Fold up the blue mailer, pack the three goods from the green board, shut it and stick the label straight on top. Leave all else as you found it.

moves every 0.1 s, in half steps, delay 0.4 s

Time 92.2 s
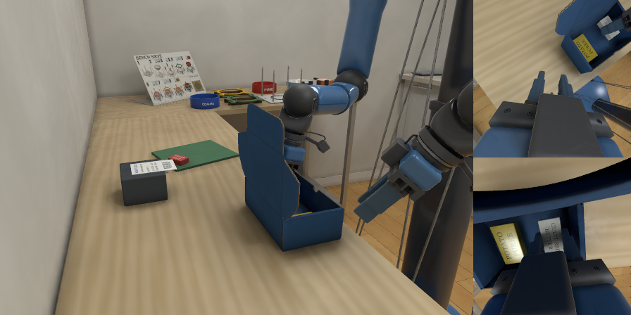C521 R522600447476597491467500594039e583545516 L552573381447581526544500590030e634546424

hold
hold
R500500500500502500508
hold
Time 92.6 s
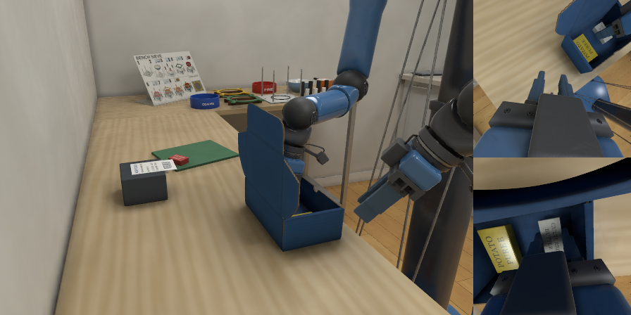C521 R522606447475597491467500594039e583545516 L552573381447581526544500590030e634546424

hold
hold
R500500500
hold
R500496500
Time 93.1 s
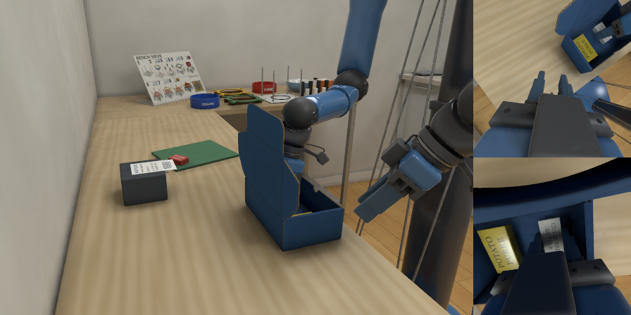C521 R522606447475597491468500595046e583545516 L552573381447581526544500590030e634546424

R500488500
R500470500
R500446500
R500424500
R500408500
R495414520499496501500
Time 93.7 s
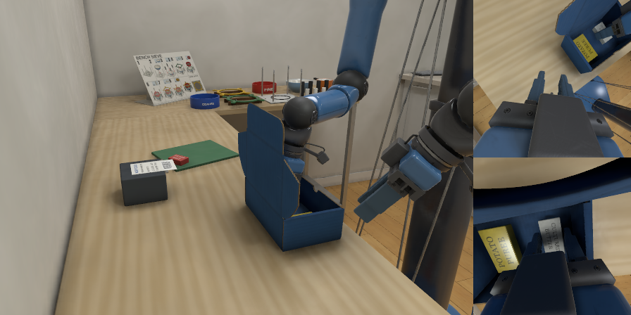C521 R522605446475596491468500595047e583545516 L552573381447581526544500590030e634546424

R486436557497488503500
R475462596496482507500
R467482619493480510500
R458494626493478510500
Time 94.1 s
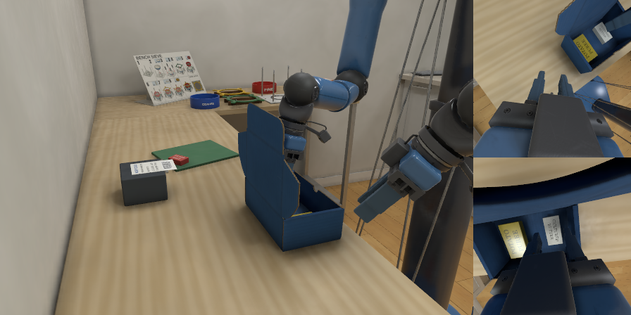C521 R522589446475596491468500595047e583545515 L552573382447581526544500590030e634546424

R443500621493476510500
R424506607492476512500
R406514591492476512500
R393520578493476510500
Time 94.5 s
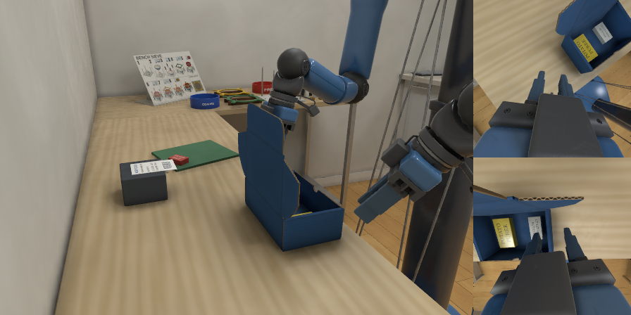C521 R517579465472595484456502590047e588548527 L552573381447581526544500590030e634546424

R383520572493476510500
R381522568493478510500
R380522566492478512500
R383520566492478512500
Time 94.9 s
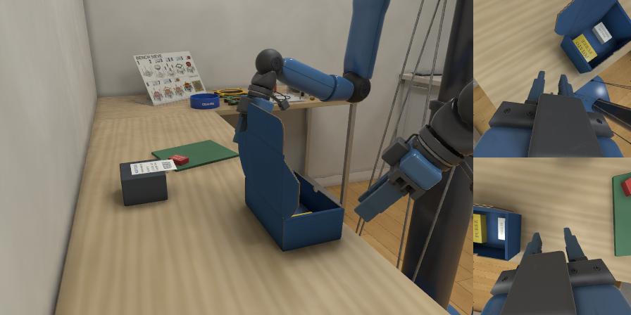C521 R501580489469591473440504580047e591548533 L552573382447581526544500590030e634546424

R383520566493478510500
R395518558495480509500
R420512546496486507500
R450508528497492506500
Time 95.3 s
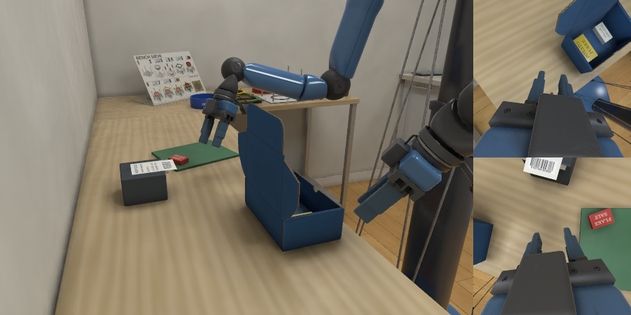C521 R476585504468587461426503568047e574545534 L551573381447581526544500590030e634546424

R479502511
hold
R501498501500500500500
hold
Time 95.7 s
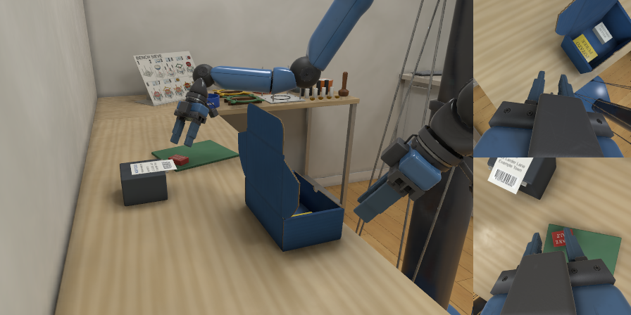C521 R454589517469582453417501556047e552536539 L551573382447581526544500590030e634546424

hold
R499506499500502500525
R501510499
R503514500500502500500
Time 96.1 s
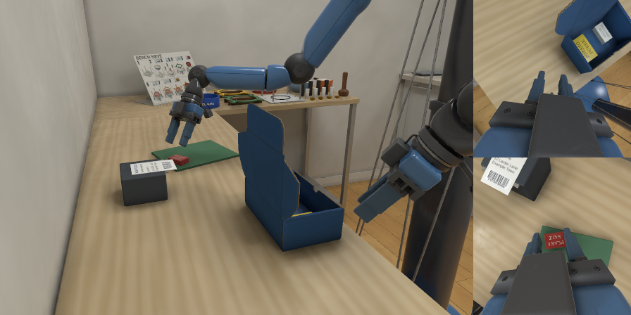C521 R452589518469582452416500555047e549535540 L552573382447581526544500590030e634546424

R503514500
R501516499
R500520500
R499526501
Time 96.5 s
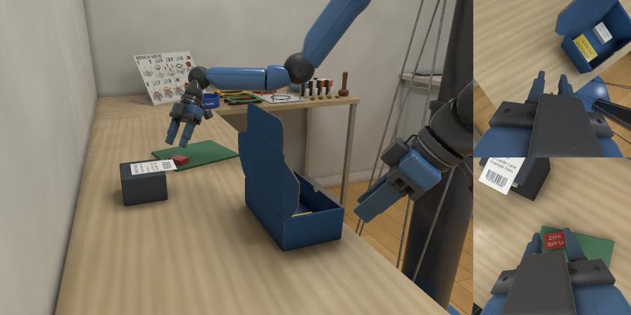C521 R451590518468582452417500555047e550535540 L551573382447581526544500590030e634546424

R499532501
R500532500
R501530499
R500520500
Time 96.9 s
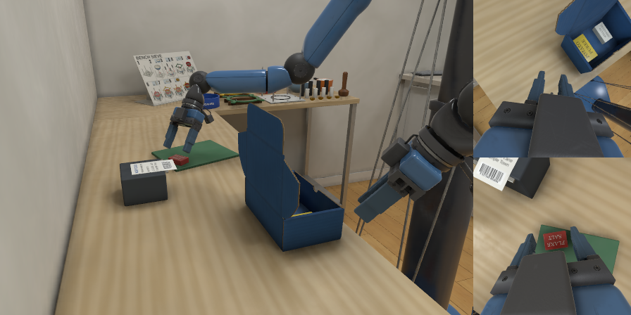C521 R452594518468582452417500556072e549535540 L552573381447581526544500590030e634546424

R501510501
R501504501
hold
hold
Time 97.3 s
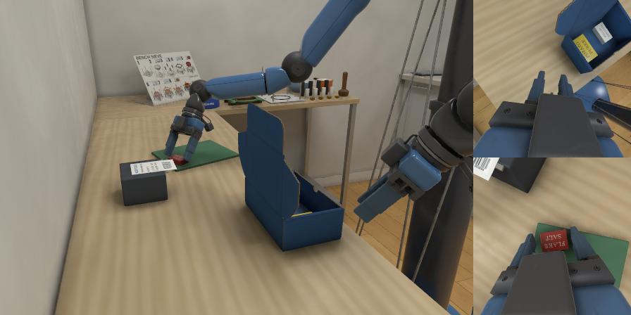C521 R452602518468582452417500556072e548533540 L551573382447581526544500590030e634546424

hold
hold
R500500500500500500497
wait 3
R500498500500500500497
hold
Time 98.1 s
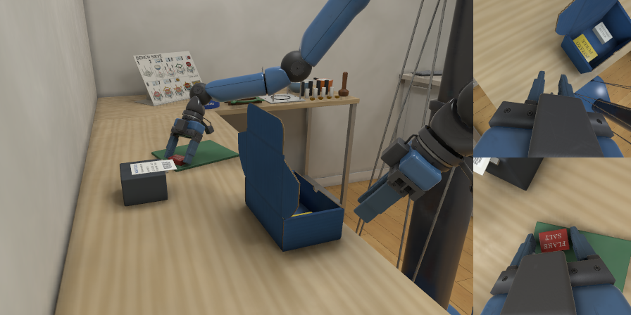C521 R452603518468582452417500556072e547533540 L552573382447581526544500590030e634546424

R500500500500500500497
hold
R501500501500500500497
hold
